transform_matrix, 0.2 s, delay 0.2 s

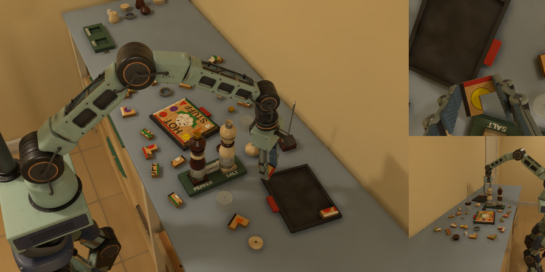R 646 -171 129, 11 -9 -99, -85 -53 -4, 51. Base. Camera 96 -846 1135, 30 63 -72, 90 -44 0
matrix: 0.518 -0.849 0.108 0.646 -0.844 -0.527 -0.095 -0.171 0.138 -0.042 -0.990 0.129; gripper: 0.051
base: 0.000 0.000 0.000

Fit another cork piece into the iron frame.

matrix: 0.736 -0.648 0.197 0.707 -0.647 -0.758 -0.076 -0.171 0.199 -0.071 -0.978 0.128; gripper: 0.046
